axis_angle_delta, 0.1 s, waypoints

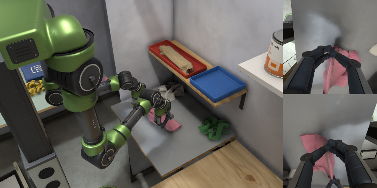R 470 -75 980, 0 0 -100, -100 -10 0, 0, tips 0 -5 144, 12 4 147, -12 4 146. L 452 130 958, 0 0 -100, 99 11 0, 0, tips 0 8 144, 12 -4 146, -12 -4 146. Base. Camera -50 -884 1997, 35 68 -64, 86 -50 -7

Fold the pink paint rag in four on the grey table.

right position: -1.2 -0.1 3.3; rotation: -0.19 -0.04 -0.98 1.2; thumb: 0.0 1.9 -1.1; index: 0.0 -1.6 -0.8; middle: 0.0 -1.6 -0.8
left position: -0.5 0.2 3.7; rotation: -0.09 0.66 -0.74 0.7; thumb: 0.0 -1.9 -1.0; index: 0.0 1.5 -0.8; middle: 0.0 1.4 -0.7
base: 0.0 0.0 0.0
